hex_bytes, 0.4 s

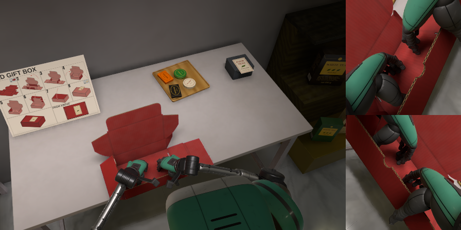R -6 1150 577, 0 100 -1, -74 1 67, 90, tips 15 -5 125, 21 96 126, 4 103 126, -12 98 122, -28 95 107. L -117 1156 572, 0 100 1, -20 1 -98, 62, tips 15 -8 125, 21 -86 126, 4 -85 125, -13 -86 122, -28 -89 109. Base. Camera 1174, 1 78 62, 100 -1 0

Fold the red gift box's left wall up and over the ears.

8077F98F38008008002877FE8158077FF7D98008007E08008017E07FF8087F580C80080080080080080057D80080080080080C803800800800800800800800800800800800800
